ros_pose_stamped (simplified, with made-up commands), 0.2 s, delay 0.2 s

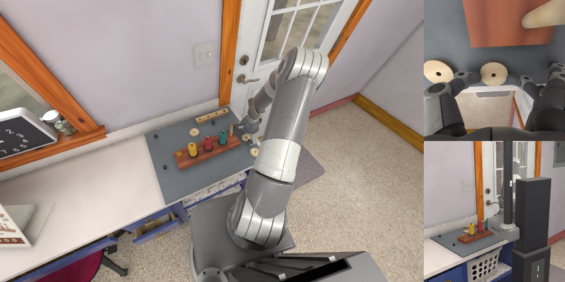R 552 -233 802, 3 0 -100, 99 10 3, 49, tips 0 -38 161, 30 114 166, 0 34 161, -30 112 167. Base. Head -15 56. Camera 9 138 1661, 55 -14 -82, -25 -97 0
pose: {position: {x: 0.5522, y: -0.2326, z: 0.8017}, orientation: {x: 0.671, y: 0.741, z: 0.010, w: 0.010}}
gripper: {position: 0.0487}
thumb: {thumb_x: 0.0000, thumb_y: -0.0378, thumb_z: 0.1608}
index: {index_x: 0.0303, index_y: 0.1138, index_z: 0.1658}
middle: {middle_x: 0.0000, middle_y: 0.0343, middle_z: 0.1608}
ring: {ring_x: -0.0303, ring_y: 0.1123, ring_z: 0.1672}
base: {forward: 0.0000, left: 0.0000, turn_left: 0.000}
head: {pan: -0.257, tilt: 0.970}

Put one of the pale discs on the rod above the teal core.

pose: {position: {x: 0.5521, y: -0.2294, z: 0.8228}, orientation: {x: 0.671, y: 0.741, z: 0.010, w: 0.010}}
gripper: {position: 0.0337}
thumb: {thumb_x: 0.0000, thumb_y: -0.0329, thumb_z: 0.1587}
index: {index_x: 0.0303, index_y: 0.1027, index_z: 0.1728}
middle: {middle_x: 0.0000, middle_y: 0.0243, middle_z: 0.1569}
ring: {ring_x: -0.0303, ring_y: 0.1063, ring_z: 0.1710}
head: {pan: -0.255, tilt: 0.970}
